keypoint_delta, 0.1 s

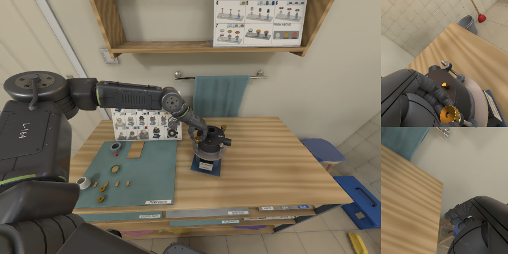R 478 230 146, 0 100 0, 31 0 95, 81, tips 13 -10 103, 18 89 104, 3 90 105, -11 90 102, -24 88 86. L 27 387 361, -3 100 1, -100 -3 -6, 16, tips 13 -26 104, 20 -55 105, 5 -54 104, -9 -35 48, -18 -35 43. Base. Head 18 42. Camera 613, 0 67 74, 100 0 0

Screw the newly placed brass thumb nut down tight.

R500500500500500501500500501 L499501500524500512486498484t502475489i498514495m500511495r500500500l501501501 B500500500
